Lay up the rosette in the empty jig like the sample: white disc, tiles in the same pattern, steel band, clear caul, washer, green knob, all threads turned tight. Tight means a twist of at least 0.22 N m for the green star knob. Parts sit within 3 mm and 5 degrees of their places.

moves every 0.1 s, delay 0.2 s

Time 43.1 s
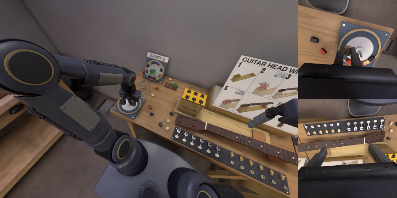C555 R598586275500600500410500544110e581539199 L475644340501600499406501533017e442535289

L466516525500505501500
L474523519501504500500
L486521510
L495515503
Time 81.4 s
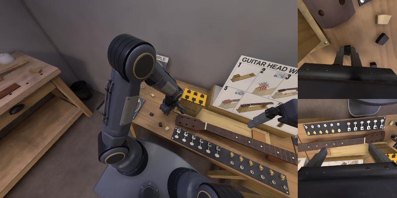C555 R598586275500600500410500544110e581539199 L532662331500600500418500443017e492541306

L471469501500499500500
L455475503500498500500
L443485505500497500500
L438492506500497500500
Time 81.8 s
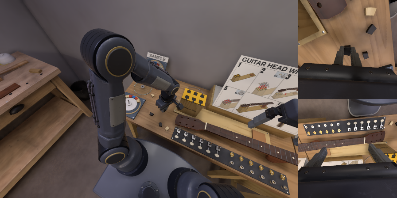C555 R598586275500600500410500544110e581539199 L523650332500600501419501442017e480536302

L436496505500497501500
L437499505500497501500
L437500505500498501500
L439501505500498501500
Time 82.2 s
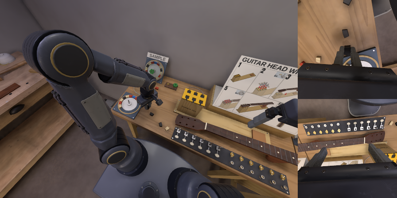C555 R598586275500600500410500544110e581539199 L497647335501600501421501438017e459534296

L441503505500497501500
L444507505500497501500
L449510504500498501500
L463513503
